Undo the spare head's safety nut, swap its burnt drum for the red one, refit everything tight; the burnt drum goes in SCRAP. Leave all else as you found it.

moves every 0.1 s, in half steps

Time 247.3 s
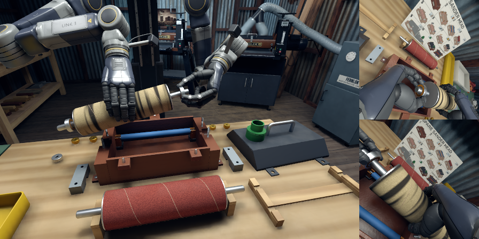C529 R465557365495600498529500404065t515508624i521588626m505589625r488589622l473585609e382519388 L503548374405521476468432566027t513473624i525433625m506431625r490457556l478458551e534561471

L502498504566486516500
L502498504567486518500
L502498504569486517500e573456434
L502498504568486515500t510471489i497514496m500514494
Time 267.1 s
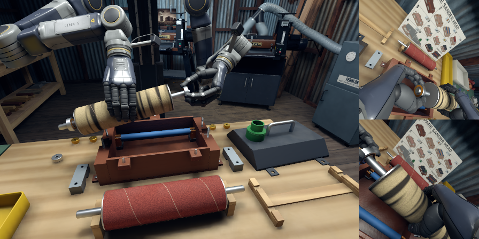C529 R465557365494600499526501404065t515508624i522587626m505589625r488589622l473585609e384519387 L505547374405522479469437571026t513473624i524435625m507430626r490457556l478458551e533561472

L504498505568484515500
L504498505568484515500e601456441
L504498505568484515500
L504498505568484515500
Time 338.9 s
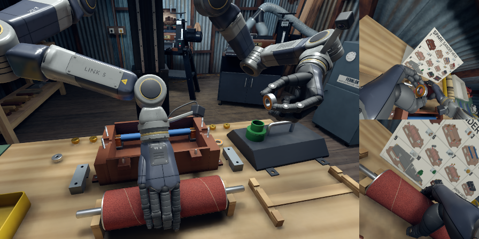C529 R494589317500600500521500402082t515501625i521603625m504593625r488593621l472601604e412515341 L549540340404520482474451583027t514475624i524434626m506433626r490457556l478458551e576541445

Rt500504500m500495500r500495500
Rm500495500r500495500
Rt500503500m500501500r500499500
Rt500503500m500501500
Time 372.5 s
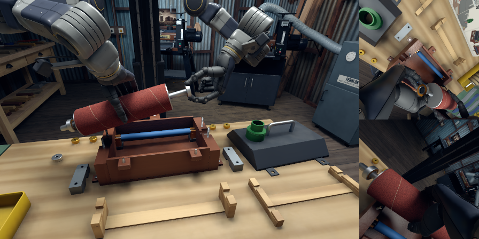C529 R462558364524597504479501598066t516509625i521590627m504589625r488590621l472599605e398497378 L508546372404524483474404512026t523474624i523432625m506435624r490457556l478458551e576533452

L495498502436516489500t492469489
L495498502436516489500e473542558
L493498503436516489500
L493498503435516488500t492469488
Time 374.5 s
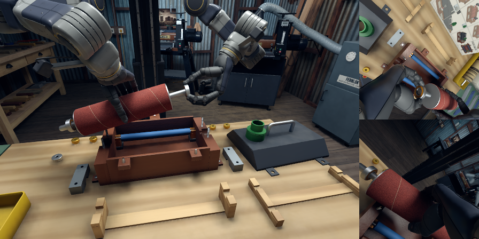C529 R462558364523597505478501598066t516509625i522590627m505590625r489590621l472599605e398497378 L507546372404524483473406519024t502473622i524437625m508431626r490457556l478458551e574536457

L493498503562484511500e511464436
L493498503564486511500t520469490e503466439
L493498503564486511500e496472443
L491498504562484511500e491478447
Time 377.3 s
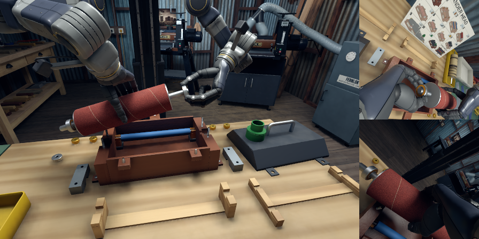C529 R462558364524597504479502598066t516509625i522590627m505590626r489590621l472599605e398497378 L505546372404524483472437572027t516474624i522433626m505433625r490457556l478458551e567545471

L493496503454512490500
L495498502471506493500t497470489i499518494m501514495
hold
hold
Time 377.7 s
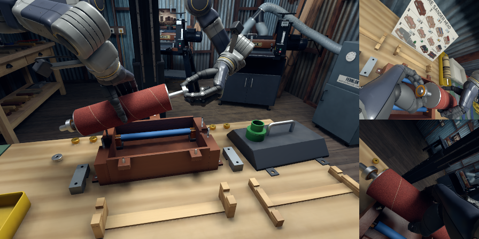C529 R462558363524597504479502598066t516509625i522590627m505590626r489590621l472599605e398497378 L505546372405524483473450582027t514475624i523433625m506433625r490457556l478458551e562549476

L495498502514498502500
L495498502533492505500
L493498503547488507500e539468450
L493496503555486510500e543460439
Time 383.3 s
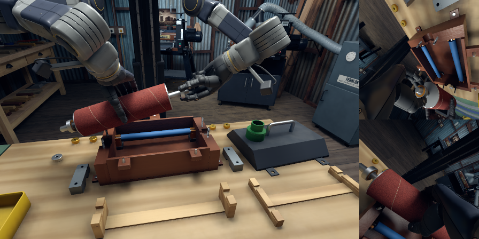C529 R462558363523597505479500598066t516509625i521590627m505590626r489590621l472599605e398498378 L503547371404525483495430428027t514475625i524435625m507433625r490457556l478458551e572526434

L495498504
hold
L495500502496500500500t511467488i497516494m499515494
L495500502481504497500
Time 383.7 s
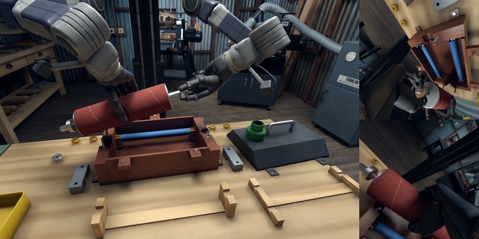C529 R462558364523597505479500598066t516509625i521590627m505590626r489590621l472599605e398498378 L503547371404524483494429430027t516476625i524435625m507434625r490457556l478458551e572526434

L495500502467510495500
L495498502450512492500
L495498502440514490500t505467488m499513495e511508530
L495498502436516489500t501467488i497518494m499511496
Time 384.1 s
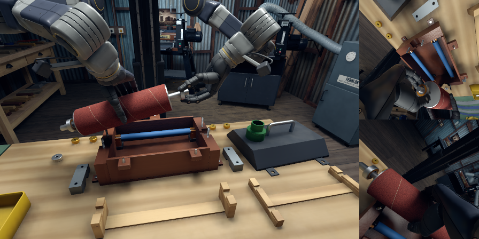C529 R462558363523597504479501598066t517509625i521590627m504589626r488590622l472599605e398497378 L503547371405524483484409462025t526475624i524433625m506437624r490457556l478458551e574528439

L495500502436518489500t497468488
L495498502436518489500t492469489m500508497
L494498501433516488500e499528547
L494498501433516488500t488469489
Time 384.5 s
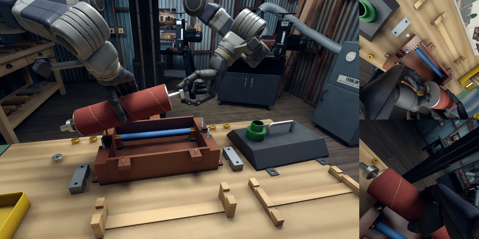C529 R462558363524597504479501598066t517509625i521590627m504589626r488589622l472599605e398497378 L503547371404524483474404509024t528474624i523433625m505438624r490457556l478458551e574533449

L495498502433516488500
L495498502433516488500t487469489e479540560
L493498503433518488500
L493496503433518488500t489469488
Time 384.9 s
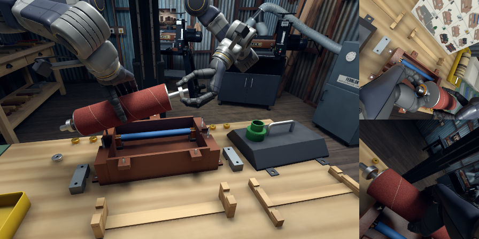C529 R462558363524597504479501598066t517509625i522590627m505589626r489590622l472599605e397497378 L502547371404524483471422555026t521474625i523433625m506435625r490457556l478458551e570542462

L493496503435516488500e459540560
L495498502442514489500m501512495
L495498502456510491500
L495498502490502498500
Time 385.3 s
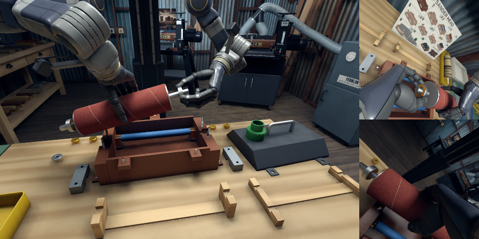C529 R462558364524597504479502598066t516509625i522590627m505589626r489590622l472599605e398497378 L502547371404524483472446579027t515474624i524433625m507433625r490457556l478458551e562549473

L495498502521494504500
L495498502543490507500
L493498503557486509500t501470489i498517494m499515494e541462435
L493498503561486510500e540456429
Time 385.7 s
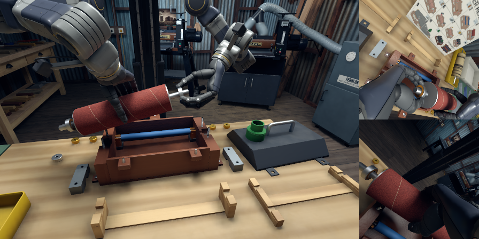C529 R462558364523597504478501598066t516509625i522590627m505590626r489590622l472599605e398497378 L502547371405524483470420552025t505474623i524436625m507431625r490457556l478458551e568544465

L493498503561486510500t510470490i497514495m499517494e530458430
L493496503562484511500t514470491e520462432
L493496503562484511500t518470491m498518493e512464435
L493498503562486511500e507466438
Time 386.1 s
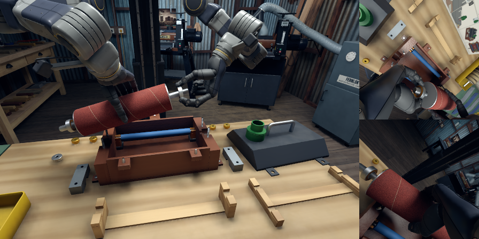C529 R462558364523597505478501598066t515509625i522590627m505590626r489590622l472599605e398497378 L502547371405524483474404507025t503474623i524437624m508431625r490457556l478458551e573535451

L493498503562486511500t520469490e502470440
L493498503562484511500e495474445
L493498503564484511500e490478449
L493498503565484512500e487480451
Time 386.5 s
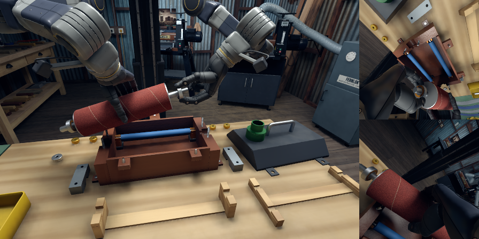C529 R462558364523597505478500598066t515509625i522590627m505590626r489590622l472599605e398497378 L501547371405525483484410458026t511475624i524435625m507432625r490457556l478458551e573529440

L493500503562486511500e485486456
L495498502553488511500t513467488i497515495m499516494e484490464
L495498502544490509500
L495498502524494505500
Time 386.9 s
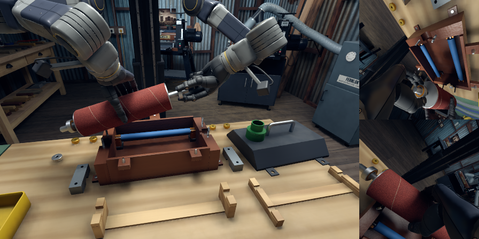C529 R462558364523597505479500598066t516509625i522590627m505590626r489590622l472599605e398497378 L501547371404524484495431428027t513475624i524435625m507433625r490457556l478458551e571527433

hold
hold
hold
L495500502484504498500
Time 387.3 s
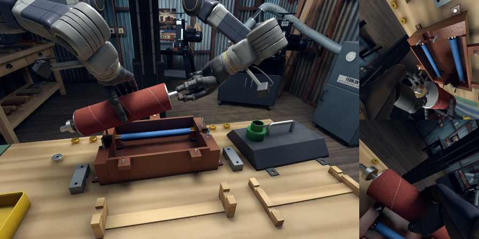C529 R462558364523597505479500598066t516509625i521590627m505590626r489590622l472599605e398497378 L501547371404524484495430428027t515475625i523434625m507433625r490457556l478458551e570527433

L495500502464508494500
L495500502450512492500
L495500502440516490500m499513495e511510530
L495498502436516489500t502467488
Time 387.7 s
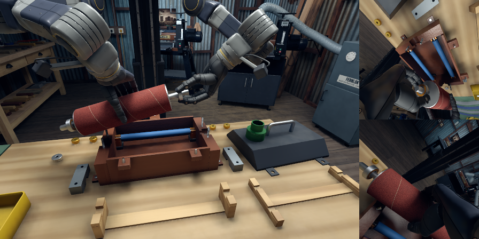C529 R462558363523597504479501598066t517509625i521590627m505589626r489590622l472599605e398497378 L501547371404524483484410460025t525475624i523433625m506436624r490457556l478458551e573528438

L495498502434516490500t497468488i498518494m500510496
L495498502433516488500t493469489
L495498502433516488500t489470489i499519494m500508497e501526546
L495498502433518488500
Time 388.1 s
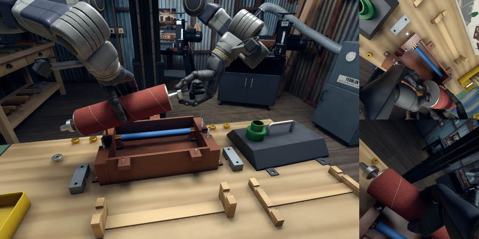C529 R462558363524597504479501598066t517509625i521590627m504589626r488589622l472599605e398497378 L501547371404524483474404508024t527474624i522432625m505437624r490457556l478458551e573534448

L495498502433518488500t487469489
L495498502433518488500
L495498502433516488500t488469489e473540562
L495496502432516489500
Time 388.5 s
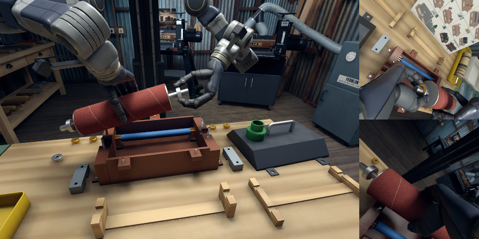C529 R462558363524597504479501598066t517509625i521590627m505589626r489590622l472599605e398497378 L501548371404524483471421554026t520474625i523432625m505435625r490457556l478458551e570542461

L493496503433516488500
L493498503442514489500t493469488m501512495e461532550
L495498502454512490500
L495498502471508493500
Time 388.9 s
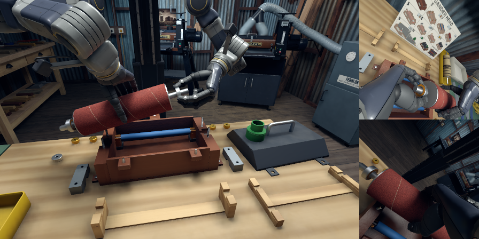C529 R462558364524597504479502598066t516509625i522590627m505589626r489590622l472599605e398497378 L500547371404524483473448581027t516474625i523433625m506433625r490457556l478458551e562549473

hold
hold
Li498517495m500514495
L495496504499500498500
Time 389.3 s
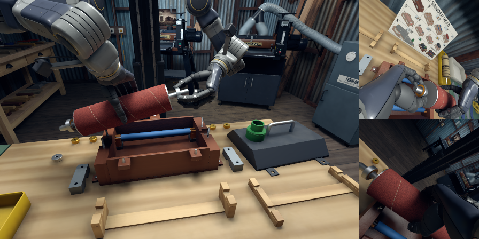C529 R462558363524597504479502598066t516509625i522590627m505589626r489590622l472599605e398497378 L500548371404524483473450582027t515474624i523433625m506433625r490457556l478458551e561550474

L495496504514496502500
L495498502531492506500
L495498502545490508500
L493498503554486508500e539464436
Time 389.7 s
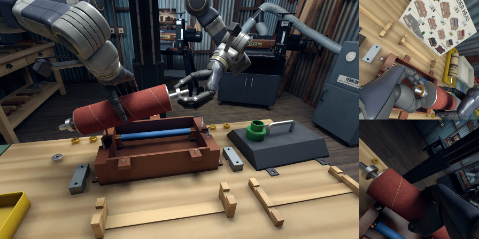C529 R462558364523597504479501598066t516509625i522590627m505590626r489590622l472599605e398497378 L500547371404524483471428563026t507474624i524435625m506431626r490457556l478458551e565547467

L493498503560486510500t505470490m500516494e537458431
L493498503562486511500t510470490i498514495m499518493e527460429
L493498503562486511500t514471490e519462430
L493498503562486511500t518470491e512464435
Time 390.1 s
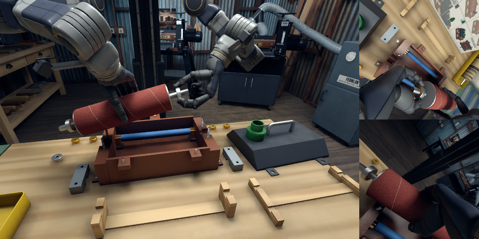C529 R462558364523597505478501598066t515509625i522590627m505590626r489590622l472599605e398497378 L500548370404524483473406520024t501473623i524438624m507431626r490457556l478458551e572538454

L493498503562484511500e507466438
L494498505562484511500t520470490
L493498503562486511500
L495498502562486511500
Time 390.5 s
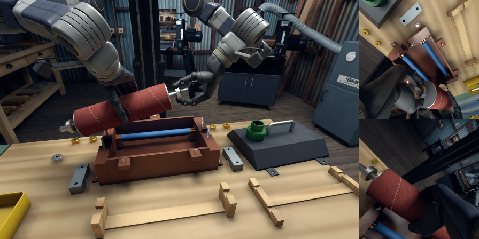C529 R462558364523597505478500598066t515509625i522590627m505590626r489590622l472599605e398497378 L500548371404524483481406472026t508474624i524436625m506432625r490457556l478458551e573532442

L495498502564484511500t515468488
L495498502562484511500e487480457
L493498503553488511500
L495500502543490507500t513468489i497516495
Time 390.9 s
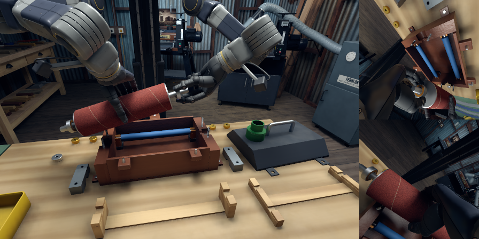C529 R462558364523597505479500598066t515509625i522590627m505590626r489590622l472599605e398497378 L500547371404524483493426433026t512474624i524434625m506432625r490457556l478458551e570528434

L495500504524494505500
hold
hold
hold
